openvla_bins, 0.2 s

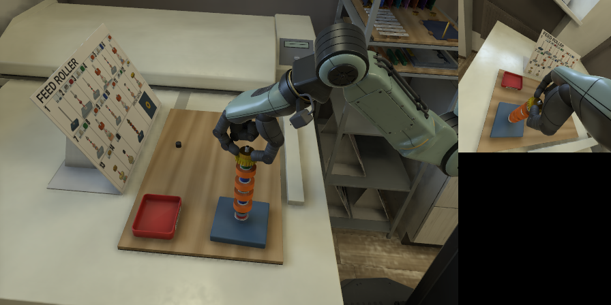R 31 8 694, -4 77 64, -86 -35 36, 11, tips 20 36 128, 24 77 131, 8 54 76, -14 51 67. Base. Camera 663, 3 -77 -64

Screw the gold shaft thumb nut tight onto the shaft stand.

128 128 128 128 128 128 24 125 117 132 126 141 134 128 128 128 128 128 128 128 128 128
